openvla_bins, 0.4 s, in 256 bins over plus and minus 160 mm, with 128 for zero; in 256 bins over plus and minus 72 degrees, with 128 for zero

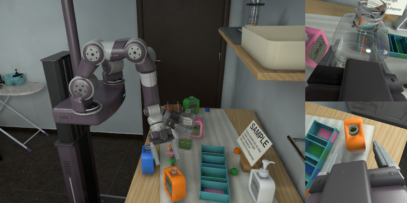R 62 240 958, 27 90 -33, -94 17 -31, 80. L 193 137 1205, 90 43 -2, -20 40 -90, 72. Base. Camera 742, -3 -92 -40

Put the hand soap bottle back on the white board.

128 128 128 128 128 128 217 128 131 130 128 128 128 244 128 128 128
